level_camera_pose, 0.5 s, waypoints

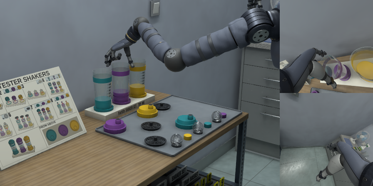R 568 289 2206, 0 100 0, -22 0 98, 96, tips 15 -12 123, 21 106 124, 4 106 125, -13 107 122, -28 104 102. L -92 522 2011, -1 100 0, 96 1 -27, 96, tips 15 12 123, 24 -105 124, 6 -106 125, -9 -40 65, -22 -39 59. Base. Camera 738, 0 31 95, 100 0 0
R642572801500600500478500598096t500500500i500500500m500500500r500500500l500500500 L477631753499600500596501473096t500500500i500500500m500500500r500500500l500500500 B500500500

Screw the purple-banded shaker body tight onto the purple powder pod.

L477632753499600500592501538078t500486501i500514501m500512500r500499500l501500501
